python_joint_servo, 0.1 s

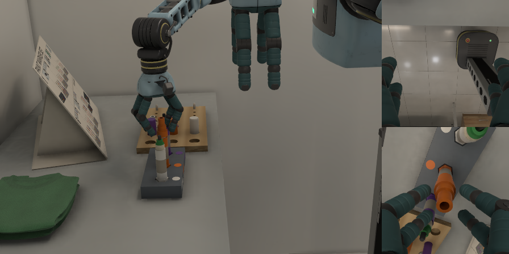R joints 83 25 -100 90 -96 77 -139, 472 -67 127, -1 0 -100, 90 43 0, 33, tips 19 -24 131, 19 25 131, -19 24 131, -19 -24 131. L joints 114 97 -82 132 -70 115 -51, 292 361 377, 0 0 -100, 0 -100 0, 112, tips 19 66 131, 19 -66 131, -19 -66 131, -19 66 131. Torso joints 791. Base. Camera 362 1048 560, 3 -93 -37, -100 -2 -4
right.servo_j([1.446, 0.440, -1.753, 1.573, -1.681, 1.335, -2.429])
right.gripper.move(0.033)
right.move_thumb(0.019, -0.024, 0.131)
right.move_index(0.019, 0.025, 0.131)
right.move_middle(-0.019, 0.024, 0.131)
right.move_ring(-0.019, -0.024, 0.131)
left.servo_j([1.997, 1.694, -1.440, 2.306, -1.216, 2.009, -0.883])
left.gripper.move(0.112)
left.move_thumb(0.019, 0.066, 0.131)
left.move_index(0.019, -0.066, 0.131)
left.move_middle(-0.019, -0.066, 0.131)
left.move_ring(-0.019, 0.066, 0.131)
torso.move(0.791)
base.move(0.000, 0.000, 0.000)

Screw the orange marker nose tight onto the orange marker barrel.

right.servo_j([1.446, 0.440, -1.752, 1.574, -1.681, 1.335, -2.426])
right.gripper.move(0.025)
right.move_thumb(0.019, -0.019, 0.131)
right.move_index(0.019, 0.019, 0.131)
right.move_middle(-0.019, 0.019, 0.131)
right.move_ring(-0.019, -0.019, 0.131)
